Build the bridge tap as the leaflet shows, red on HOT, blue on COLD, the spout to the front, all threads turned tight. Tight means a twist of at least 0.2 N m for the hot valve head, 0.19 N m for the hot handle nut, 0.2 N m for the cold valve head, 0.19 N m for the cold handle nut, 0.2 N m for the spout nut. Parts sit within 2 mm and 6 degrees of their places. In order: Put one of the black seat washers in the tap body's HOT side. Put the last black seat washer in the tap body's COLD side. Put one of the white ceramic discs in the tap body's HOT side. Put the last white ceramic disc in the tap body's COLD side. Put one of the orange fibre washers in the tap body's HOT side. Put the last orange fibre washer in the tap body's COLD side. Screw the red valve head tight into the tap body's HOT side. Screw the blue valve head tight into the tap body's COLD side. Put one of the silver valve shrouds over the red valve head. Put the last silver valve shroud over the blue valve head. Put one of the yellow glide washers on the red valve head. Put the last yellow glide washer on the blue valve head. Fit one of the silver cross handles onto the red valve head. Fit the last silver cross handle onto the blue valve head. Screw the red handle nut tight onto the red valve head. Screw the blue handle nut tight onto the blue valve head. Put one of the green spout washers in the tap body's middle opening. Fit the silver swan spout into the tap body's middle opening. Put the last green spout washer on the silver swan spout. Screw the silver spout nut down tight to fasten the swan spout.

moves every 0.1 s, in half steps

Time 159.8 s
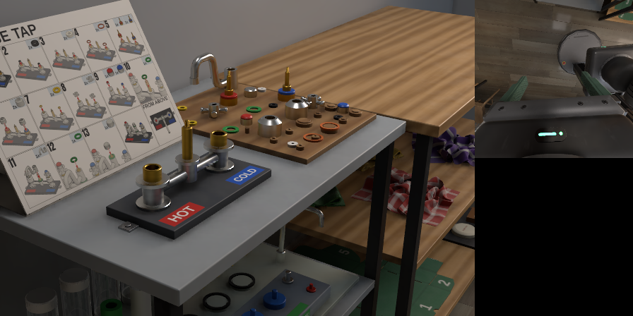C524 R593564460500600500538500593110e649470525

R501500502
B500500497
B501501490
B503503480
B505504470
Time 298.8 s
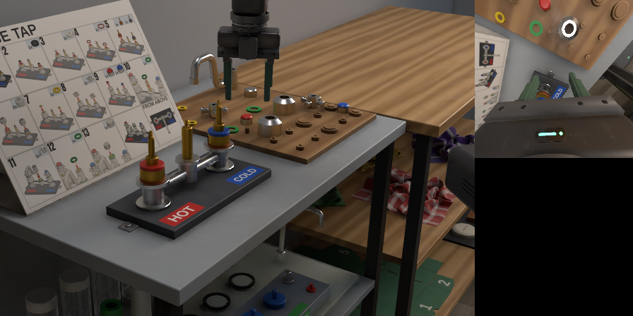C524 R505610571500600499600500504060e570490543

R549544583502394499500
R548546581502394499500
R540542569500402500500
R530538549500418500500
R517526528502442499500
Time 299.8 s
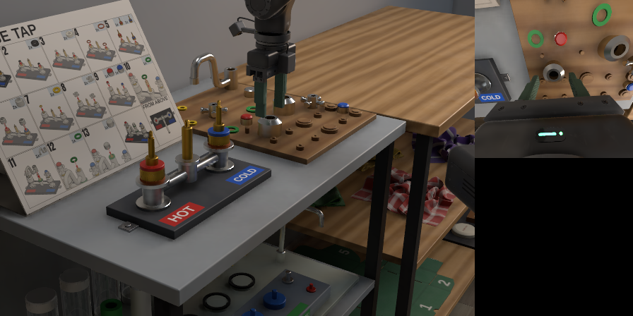C524 R515622590500600500556500583060e567495555

hold
R501498497
hold
hold
hold
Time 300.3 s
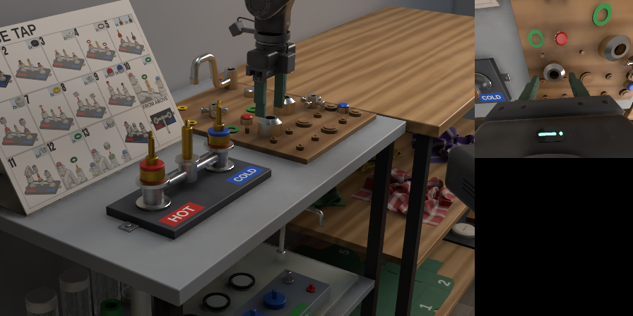C524 R515622590500600500556500583060e567495555

R502520499
R503538501
R503544501
R502538499
R502526499
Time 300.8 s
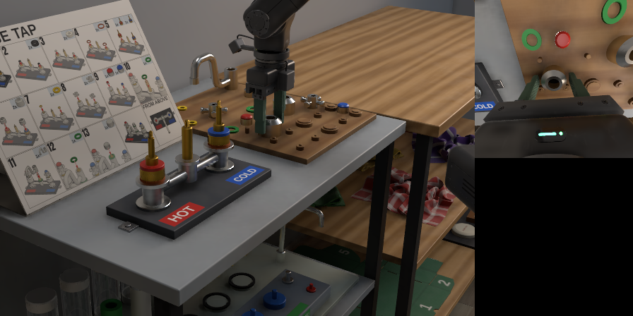C524 R515632590501600500556500583060e562499557

R502514499
R502504499
hold
R502498499501500502460
R502498499501500502460
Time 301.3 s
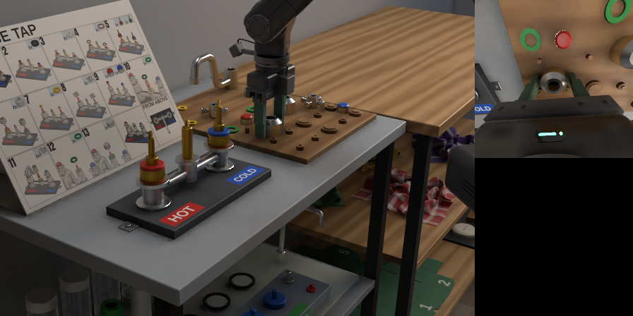C524 R515633590500600500556500583060e561500557

R502498499500500500460
hold
R502498499500500500460
R502498499500500500490
R502498499500500500490
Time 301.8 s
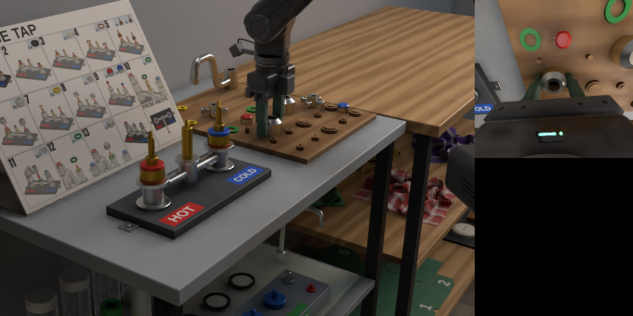C524 R515633590500600500556500583049e561500557

R502498499500500500490
hold
hold
hold
hold
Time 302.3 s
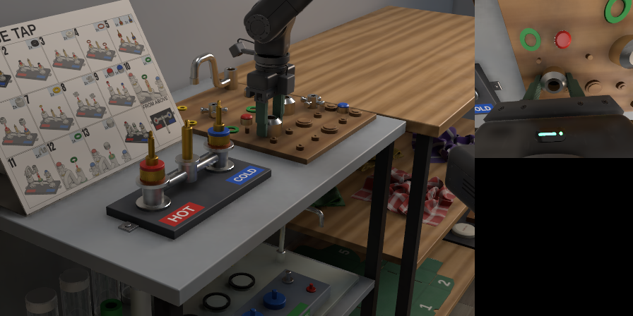C524 R515633590500600500556500583049e561500557

R502492499
R502482499
R499462498
R499442496
R496420487
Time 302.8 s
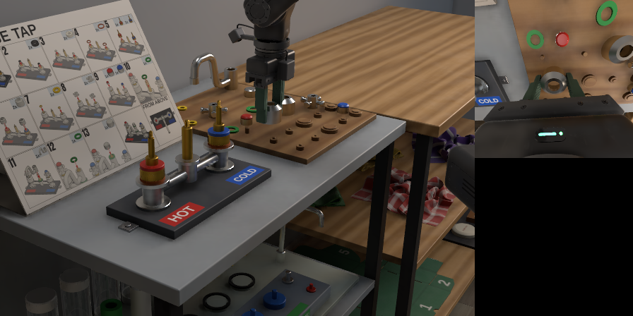C524 R515623589500600500556500583049e565496556

R491402478
R480400464
R472410450
R461426437
R456438426
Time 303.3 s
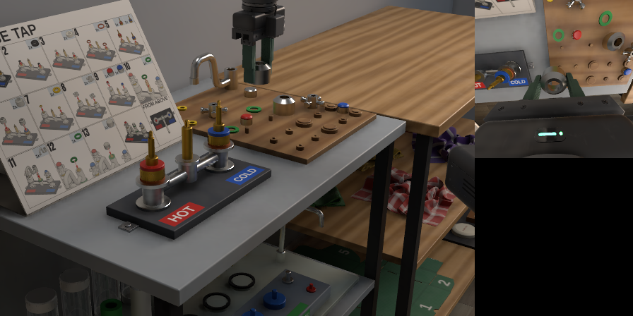C524 R507600576500600500556500583049e575487546

R451454417
R447468412
R445482410
R446490408
R446494408
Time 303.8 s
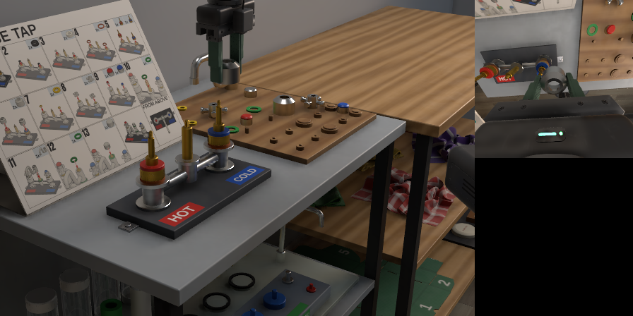C524 R494594554501600500556499583049e571489535

R444498408
R444500408
R446500408
R446500408
R447502410
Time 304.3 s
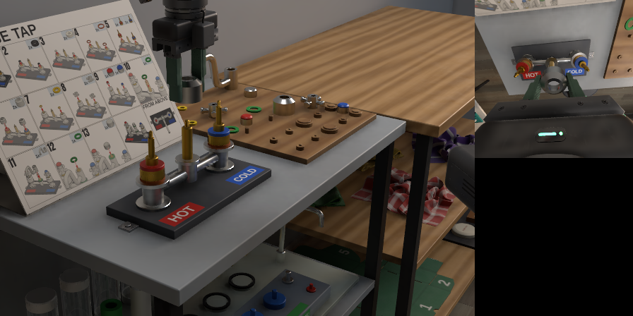C524 R477594526501600500556499583049e562496524

R445504410
R448506414
R460512433
R474516458
R488510483
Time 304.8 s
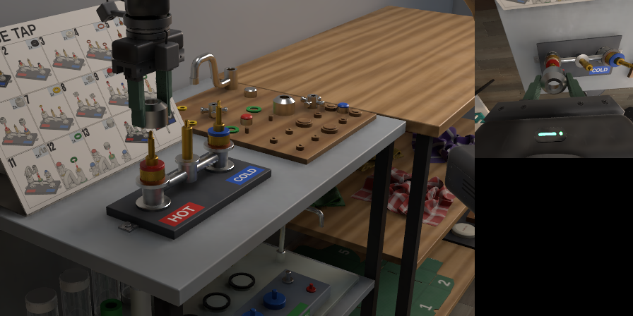C524 R466597509500600500556500583049e553507514

R499502496
hold
hold
hold
hold
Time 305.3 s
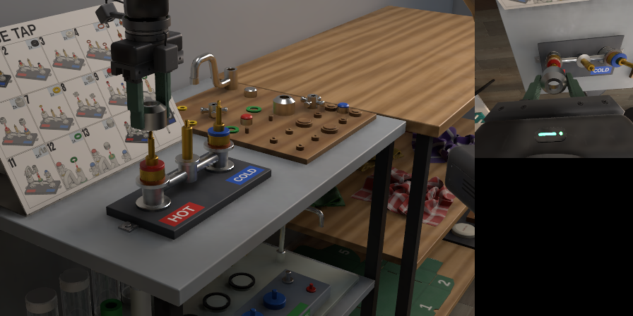C524 R465598508500600500556500583049e553507513

hold
R501498504
hold
hold
hold
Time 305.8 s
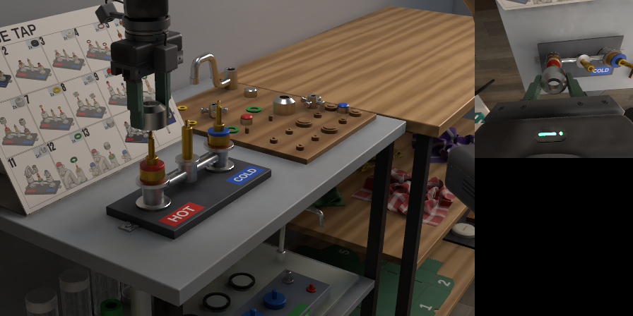C524 R465598508500600500556500583049e553507513

R502502499
R502508499
R503522501
R503536501
R503546501
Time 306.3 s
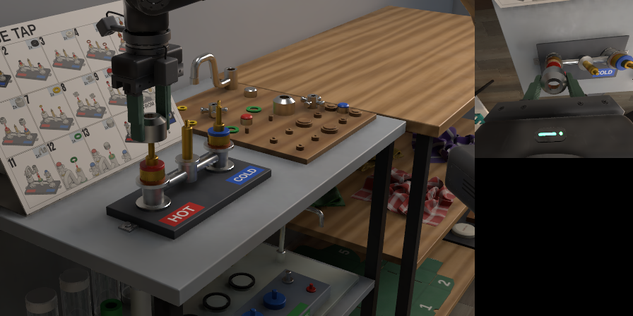C524 R465604508500600500556500583049e551509513

R503548501
R501548502
R503548501
R503544501
R501534502
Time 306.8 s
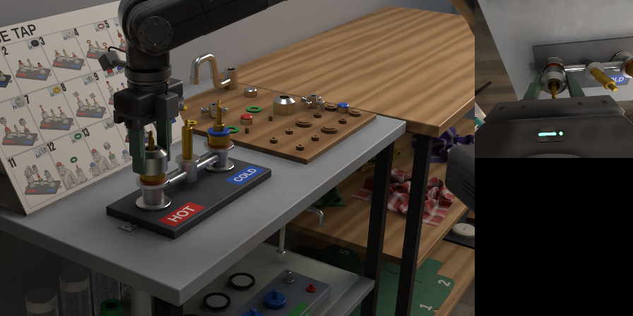C524 R465617508500600500556500583049e547514512

R503524501
R503514501500500500510
R503504501
R501500502
hold
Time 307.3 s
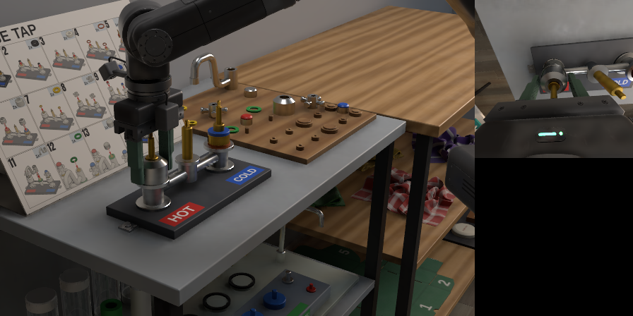C524 R465620508500600500556500583058e546516512

hold
hold
hold
hold
R503470501
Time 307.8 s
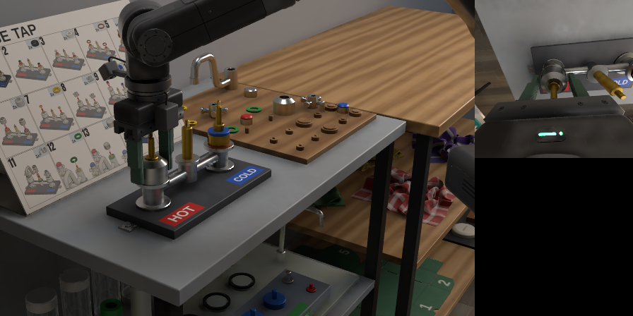C524 R465620508501600500556500583059e546516512

R503438503
R507410508
R512400519
R521404540
R532420561
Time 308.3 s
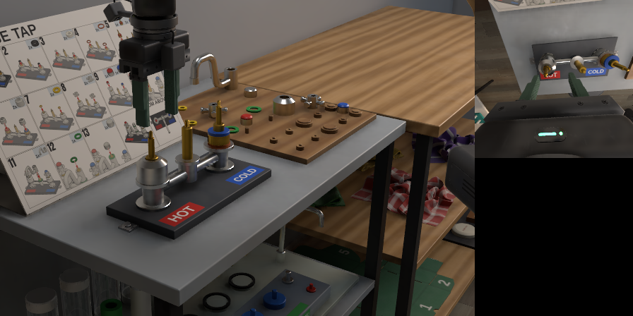C524 R468596515500600500556500583059e554505516

R544454581
R550486593
R552506599
R552512599
R554514598
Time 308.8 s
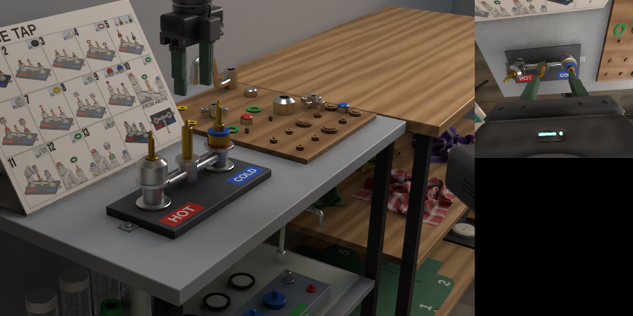C524 R482594540500600500556500583059e563495528

R554514598
R554514598
R551512597
R553514597
R553514597
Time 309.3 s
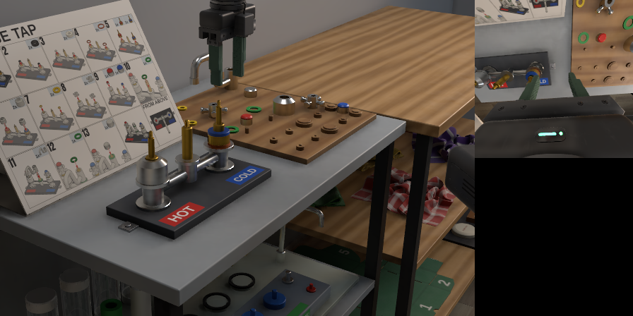C524 R496598567500600500556500583059e569490540

R554512598
R552512599
R551514597
R551514597
R553512597
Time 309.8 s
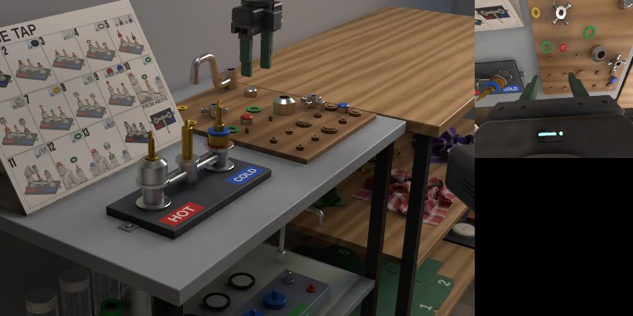C524 R509602594500600500556500583059e573490553

R553514597
R553518595
R552524593
R546544582
R538564568
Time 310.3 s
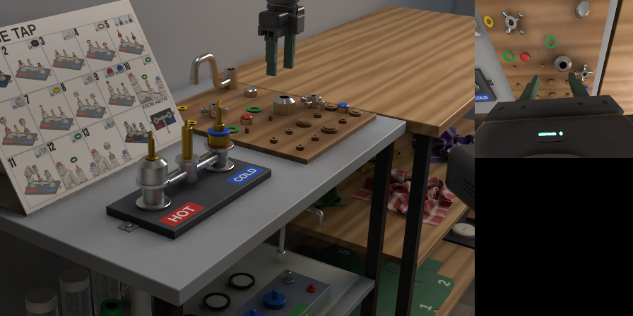C524 R521609617500600499556500583059e574493567

R524570543
R512562519
R505536503501502502500
R502510499
hold
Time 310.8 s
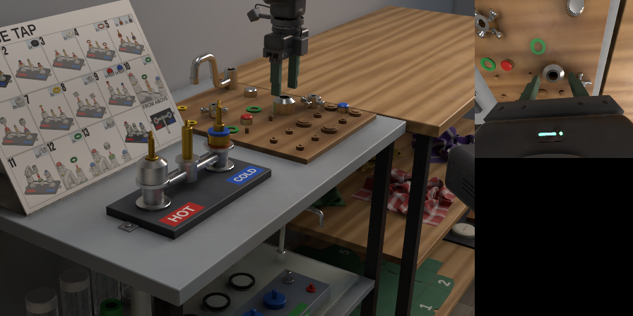C524 R524622623500600499557501582059e570499574

hold
hold
hold
R503498497
R503496495
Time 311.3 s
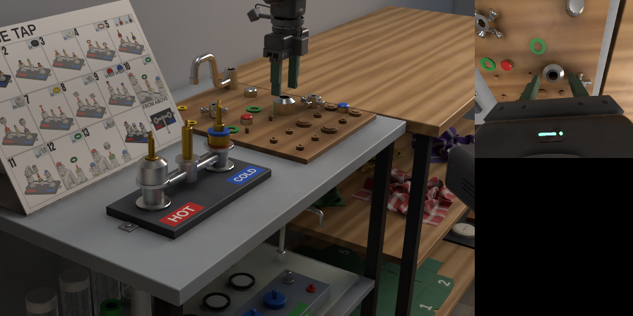C524 R524622623500600500557501582059e570499574

hold
R501498497
hold
hold
R501518497
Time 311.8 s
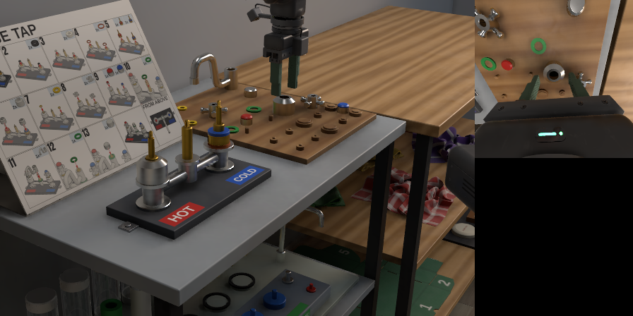C524 R524622622500600500557500582059e570499574

R501538497
R502546499
R502538499502498499500
R504526499
R503514497500500500500
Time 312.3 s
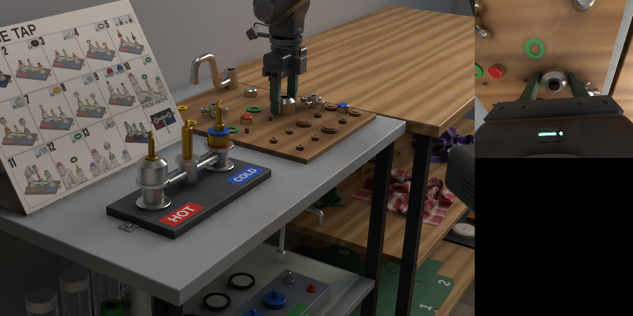C524 R524633622500600500556500583059e566504576

hold
hold
R502498499500500500460
R502498499500500500460
R502498499500500500460
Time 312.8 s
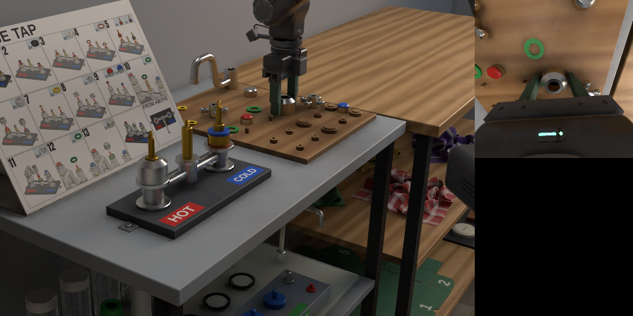C524 R524633622500600500556500583055e565505577

hold
R501498497501500502460
R501498497501500502490
R501498497500500500490
R502498499500500500490
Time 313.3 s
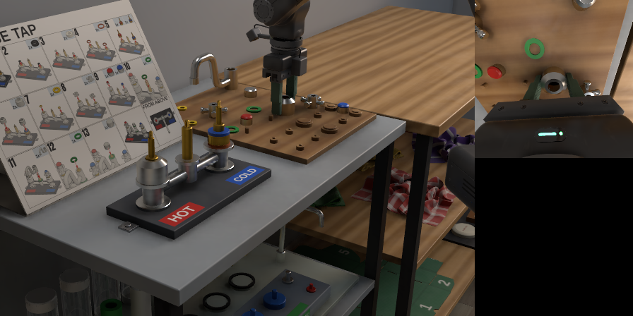C524 R524633622500600500556500583048e565505576

hold
hold
hold
hold
hold
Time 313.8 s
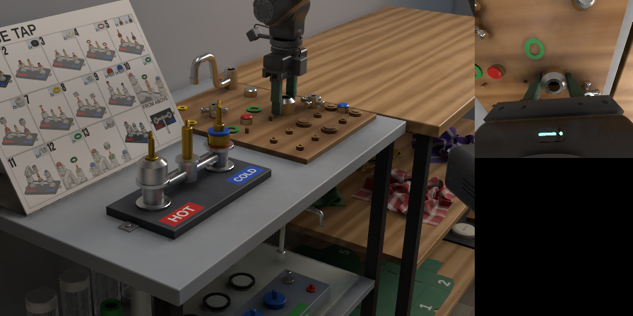C524 R524633622500600500556500583048e565505576

R501492497
R501482496
R497466484
R490456469
R477446446
